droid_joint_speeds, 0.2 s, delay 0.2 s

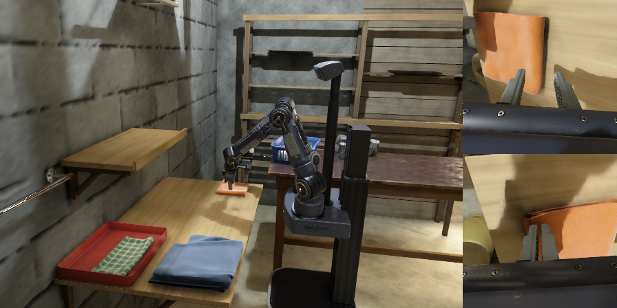R joints -45 38 -61 114 36 50 -34, 409 -185 47, 0 24 -97, 1 97 24, 5. L joints -46 41 -42 102 48 51 -24, 463 7 85, 5 -50 -86, 7 86 -50, 40. Torso joints 417. Base. Camera 172 1816 770, 15 -95 -27, -99 -17 2

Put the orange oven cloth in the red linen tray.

[0.44, -0.12, 0.11, -0.11, 0.06, 0.22, -0.33, 0.44, 0.00, 0.00, 0.00, 0.00, 0.00, 0.00, 0.00, 0.63, 0.000, 0.000, 0.000, 0.00]
